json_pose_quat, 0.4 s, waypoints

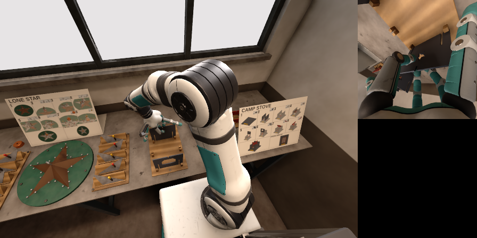R 484 156 129, 0 -39 -92, 100 -1 0, 18, tips 0 -18 147, 110 -36 132, 10 14 146, -10 13 146, -113 -36 129. Base. Camera 17 170 750, 63 -15 -76, -23 -97 0
{"arm": {"position": [0.484, 0.156, 0.129], "rotation": [0.140, 0.696, 0.690, -0.140], "gripper": 0.018, "thumb": [0.000, -0.018, 0.147], "index": [0.110, -0.036, 0.132], "middle": [0.010, 0.014, 0.146], "ring": [-0.010, 0.013, 0.146], "little": [-0.113, -0.036, 0.129]}, "base": [0.000, 0.000, 0.000]}

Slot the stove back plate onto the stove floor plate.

{"arm": {"gripper": 0.010, "thumb": [0.000, -0.010, 0.147], "index": [0.113, -0.037, 0.129], "middle": [0.006, 0.008, 0.147], "ring": [-0.009, 0.014, 0.147]}}
